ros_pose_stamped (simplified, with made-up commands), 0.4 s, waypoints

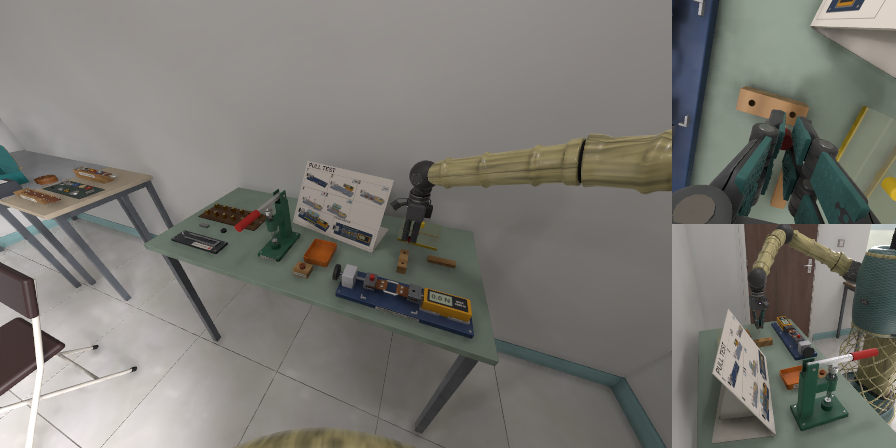R 807 -148 128, 1 0 -100, 98 -20 0, 10. Base. Camera 137 13 626, 81 13 -57, 16 -99 0
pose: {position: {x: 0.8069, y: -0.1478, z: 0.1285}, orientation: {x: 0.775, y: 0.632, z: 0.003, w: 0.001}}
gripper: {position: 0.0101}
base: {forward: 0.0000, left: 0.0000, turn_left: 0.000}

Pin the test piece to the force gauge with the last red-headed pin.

pose: {position: {x: 0.6577, y: -0.1503, z: 0.1309}, orientation: {x: 0.775, y: 0.632, z: 0.002, w: 0.000}}
gripper: {position: 0.0000}
base: {forward: 0.0003, left: 0.0000, turn_left: 0.000}
